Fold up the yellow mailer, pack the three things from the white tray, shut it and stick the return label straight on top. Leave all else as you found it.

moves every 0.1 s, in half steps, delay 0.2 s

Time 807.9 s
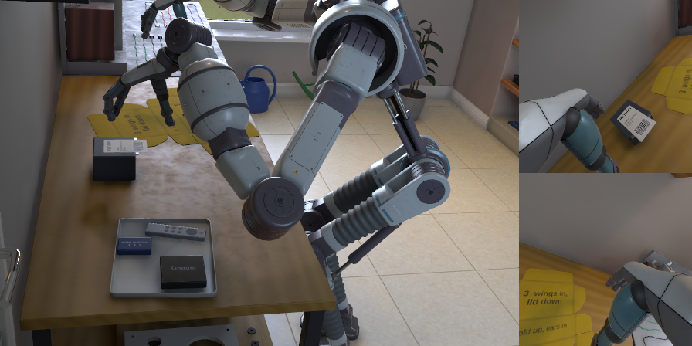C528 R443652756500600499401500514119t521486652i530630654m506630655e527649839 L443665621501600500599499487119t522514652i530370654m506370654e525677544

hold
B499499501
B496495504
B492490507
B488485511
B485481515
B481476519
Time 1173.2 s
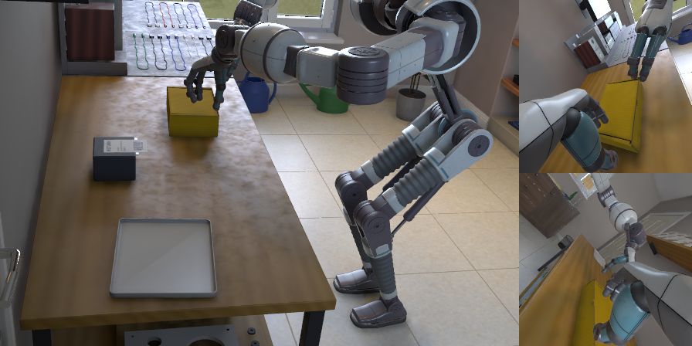C528 R491679753464587466500464407057t522519653i530597654m506597655e546590890 L480684702500600500574500433059t521482653i530402655m506402654e572617597

R479490516507500494500t500502500i500498500m500498500e510518514 L506488479
R460486521509500486500t500504500i500497500 L514478456
R436482523517502478500t501516498i500490499m500494499e484532496 L523468432e558482464
R425486519522502474500t500502500i500498500m500497500e465524479 L526462418
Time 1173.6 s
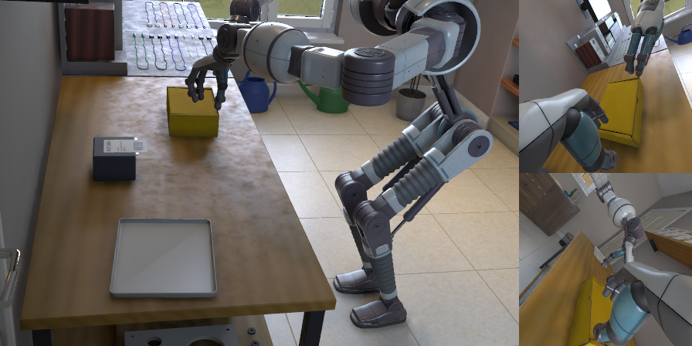C528 R487677757466589469498467406056t522520653i530596654m506596655e547592892 L481682698501600500574500433059t521482653i530402655m506402654e577616594

R425490513523502472500t499502500i500497500m500495500e453514465 L524464424
R426494511522504474500t500503500i500497500m500498500e448512457 L516480452
R425492513524504475500t501518497i500488498m500494499e446500450 L504492484
R424494514524504475500t500500501i500499500m500498500e442486438
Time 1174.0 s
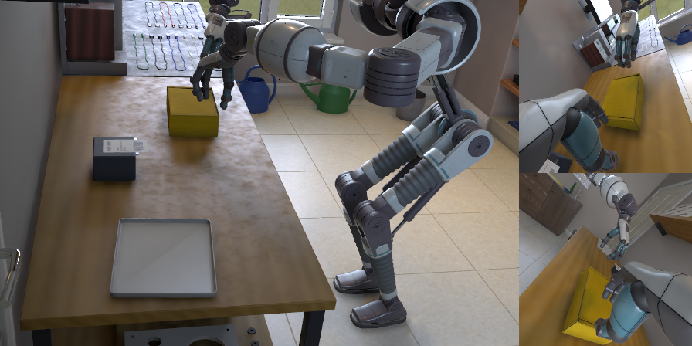C528 R473675761483597483493482402045t522526653i530591654m506591654e538596886 L486674682500600500574500433059t521482653i530402655m506402654e589613587

R429494512521504478500t500498501i500501501m500499500e445478435
R458494504514502486500t500510498i500493499m500495499
R485496499t500498501i500500501m500499501
Rt500506499i500496499m500497500
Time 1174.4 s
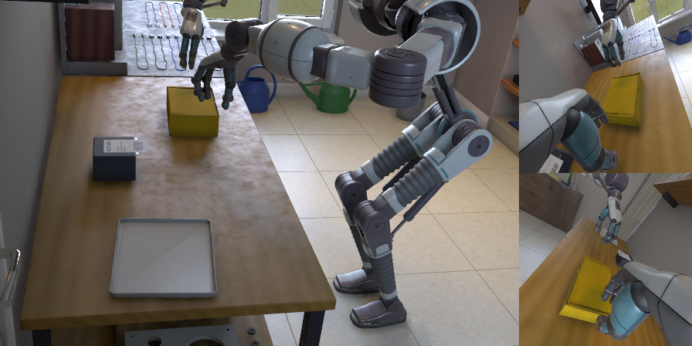C528 R459674764500600498489498401036t522531653i530587654m506588654e528594874 L486674682501600500574500433059t521482653i530402655m506402654e588613587

R501500503t499490502i500505501m500502501
Rm500501500
hold
Lt500502500i499498500m500502500
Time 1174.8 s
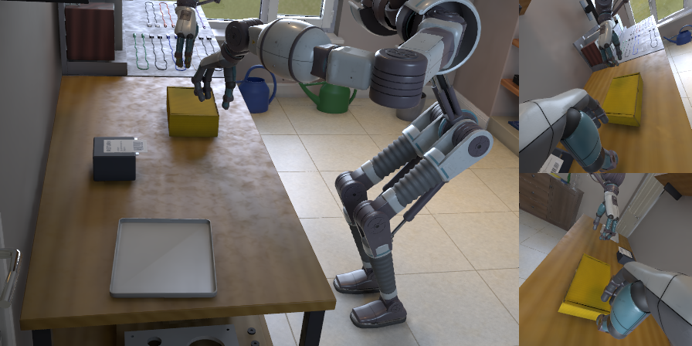C528 R459673764501600500489500401031t521534653i530584654m506586654e528594874 L486674682501600500574500433059t521482653i530402655m506402654e589613587

Ri500501500 Lt500509501i498490501m500515494
Lt500520501i495479501m501531475
Lt500527499i493474498m502540455
Lt500524498i494479497m502527450
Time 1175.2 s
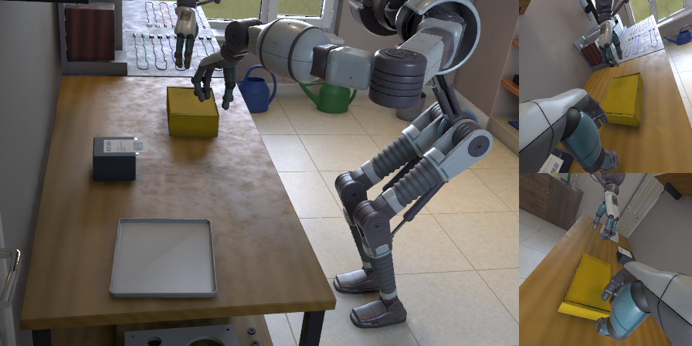C528 R459674764501600500489500401037t521529653i530586654m506587654e528593874 L486674682501600500574500433063t521487654i529396656m506411651e589613587

Lm502513464
hold
Lm500501493
hold
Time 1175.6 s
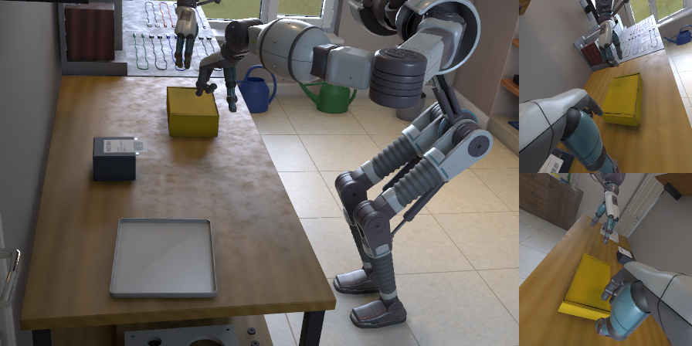C528 R459674764501600500489500401037t521529653i530587654m506587654e528593874 L486674682501600500574500433085t521513652i522371653m508445597e589613587

hold
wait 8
L493502489502496505500t500496501i499504501
L487504478506492513500t500495502i499505502
L484504473506488517500
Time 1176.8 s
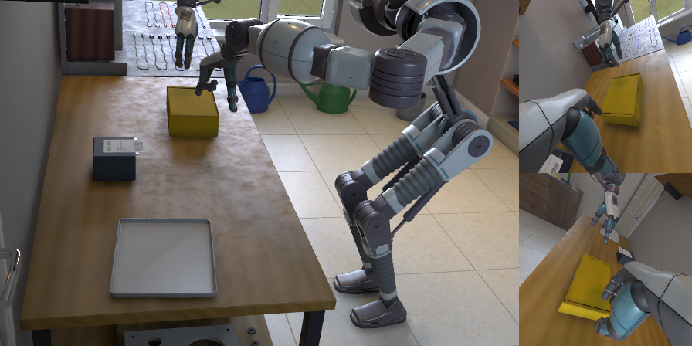C528 R459674764501600500489500401037t521529653i530587654m506587654e528593874 L486674682500600500574500433085t521514652i522370653m508446593e589613587

L486506474506488517500t500496501i500505501
L486506475507490515500t500494502i500507502
L484506475509490516500t500481503i501517503m501500497
L484506475508488518500t500500499i500498499m501500500
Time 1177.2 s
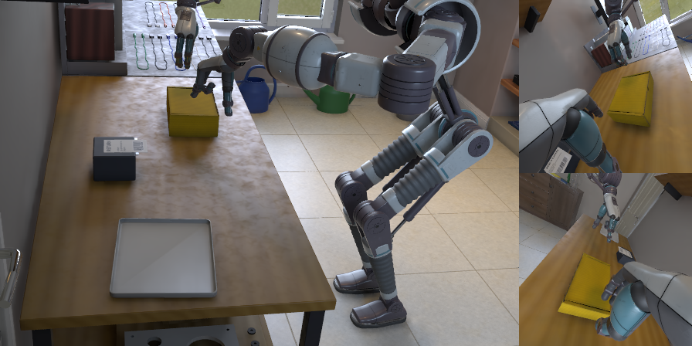C528 R459674764501600500489500401037t521529653i530587654m506587654e528594874 L483675676489599504578511439075t522509653i521380656m508446593e596616584

L484506475506488517500t500502498i500496498m500500501
L484506475506488517500t500506498i500493497
L483506477506490517500t500498499i500500499
L486506475506490517500t500495500i500503500
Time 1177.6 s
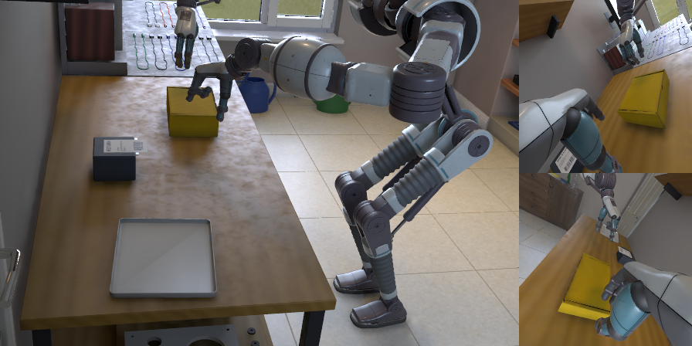C528 R459674764501600500489500401037t521529653i530587654m506587654e528594874 L479676671477597508581523446069t522503654i522382655m509446592e601620582

L486506475506488517500i500505500
L486506475508488518500t500495500
L484506475508488518500t500495500i500504500
L484508475507488515500t500495500i500504500
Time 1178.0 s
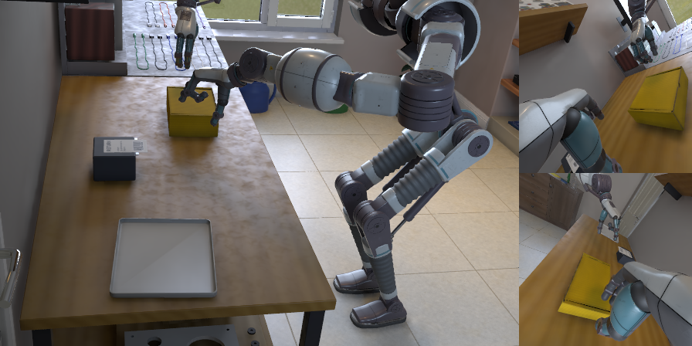C528 R459674764501600500489500401037t521529653i530587654m506587654e528594874 L475677666465593510582535454063t522499653i522386655m508446593e607624581

L483508477507490515500t500494500i500506500m500500499
L483506477506490517500t501477499i502524499m500500497
L484508475506488517500t500498500i500501500m500499500
L484508475506488517500t499500500i499499500m500500501
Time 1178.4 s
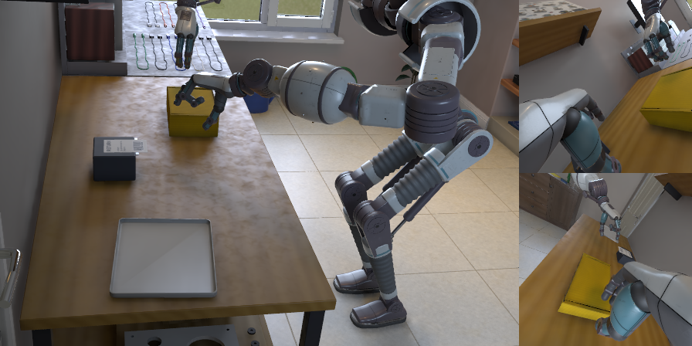C528 R459674764501600500489500401037t521529653i530587654m506587654e528593874 L471678661454588512580547463053t522493653i522392655m508446593e611631580

L482508474506488517500t499506500i498493500
L481508476506488517500
L483508477506488517500
L483508477506488517500t500496500i500504500
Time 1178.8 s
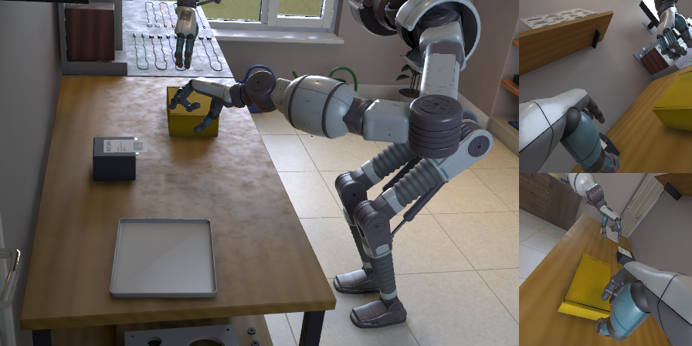C528 R459674764501600500489500401037t521529653i530587654m506587654e528593874 L467679656443581512577558472047t521488653i521396655m508446593e614641581

L483508477508488518500t500493500i500505500e516562514
L481508476508488518500
L481506476506488517500t500495500i500505500
L483508477506488517500t500496500i500505500
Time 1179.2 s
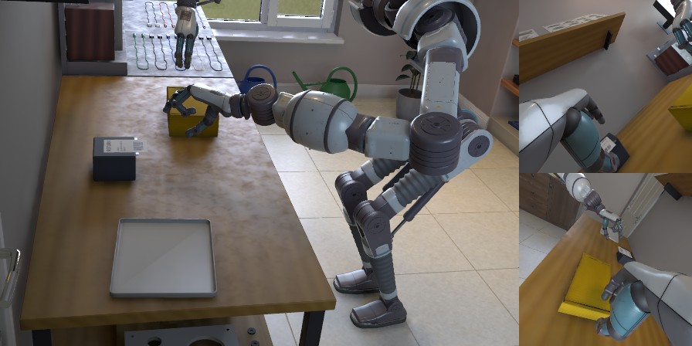C528 R459674764501600500489500401037t521529653i530587654m506587654e528593874 L463680651433574511571567481040t521483653i521400655m508446593e617653584

L482508479506488517500i501505500
L481512478506488517500t500497500i501506500
L478516479504490517500t500497500i501506500
L476526485505492515500t500496500i500506500
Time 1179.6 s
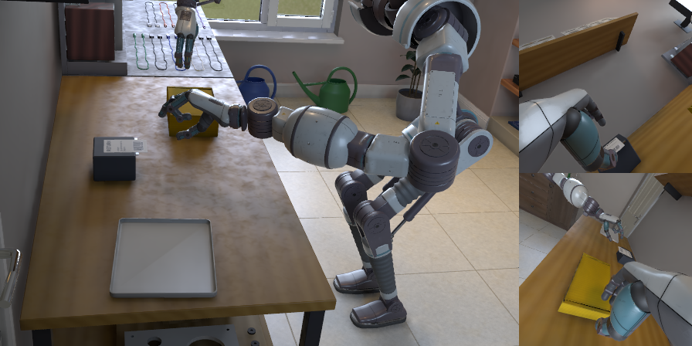C528 R459674764501600500489500401037t521529653i530587654m506587654e528593874 L459682646424565508564576490033t521479653i522405655m508446593e620668589

L472538490505492510500t500496500i500505500
L467556496t500496500i500505500
L466562500t500496500
L478544502t500496500
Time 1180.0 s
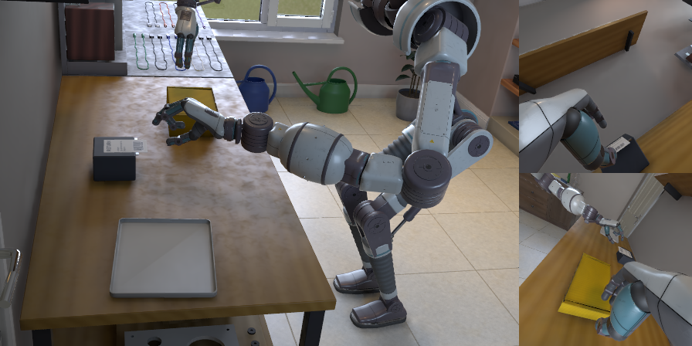C528 R459674764501600500489500401037t521529653i530587654m506587654e528593874 L454688643419558506558581496025t521475653i522412655m508446593e619684599

Lt500499500i500502500
L500500500t500492498i501509498m500500498
Lt500499500i500501500m500499500
Lt500499500
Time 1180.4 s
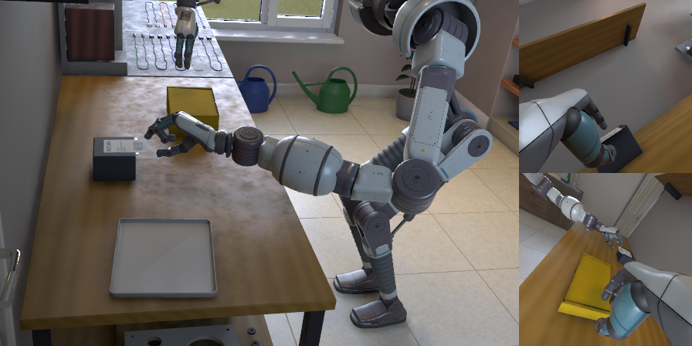C528 R459674764501600500489500401037t521529653i530587654m506587654e528593874 L450695643419558506558581496020t521471653i522415655m508446593e617689603

L493502497m500500501
L485506494i500498500
L476506495
L472502500
